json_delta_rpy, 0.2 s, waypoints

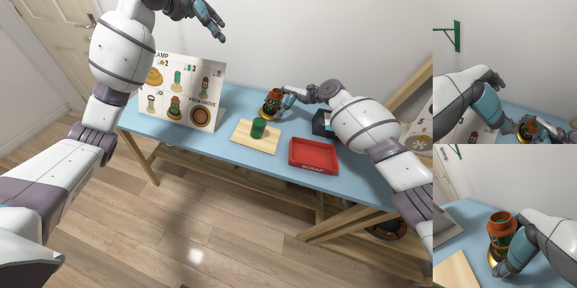R 919 -64 44, -20 58 -79, 93 37 5, 97, tips 22 -1 153, 34 116 155, 8 116 154. L 850 195 372, 23 -73 -64, -95 -31 0, 99, tips 21 2 153, 30 -118 155, 6 -118 154. Base. Camera 214 21 570, 60 18 -78, 28 -96 0

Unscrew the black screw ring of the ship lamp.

{"right": {"position": {"x": -2.5, "y": 1.4, "z": 0.0}, "rotation": {"roll": 0.3, "pitch": -0.2, "yaw": -25.3}, "grip": 0.82, "thumb": {"thumb_x": -0.1, "thumb_y": 0.8, "thumb_z": 0.0}, "index": {"index_x": 0.0, "index_y": 0.8, "index_z": -0.1}, "middle": {"middle_x": 1.0, "middle_y": 0.1, "middle_z": 0.1}}, "left": {"position": {"x": -0.7, "y": 0.4, "z": -0.5}, "rotation": {"roll": -0.1, "pitch": 0.0, "yaw": 0.2}, "thumb": {"thumb_x": 0.3, "thumb_y": -0.2, "thumb_z": -0.1}, "middle": {"middle_x": 0.0, "middle_y": 0.7, "middle_z": 0.0}}, "base": {"forward": -0.2, "left": -0.1, "turn_left": 0.0}}
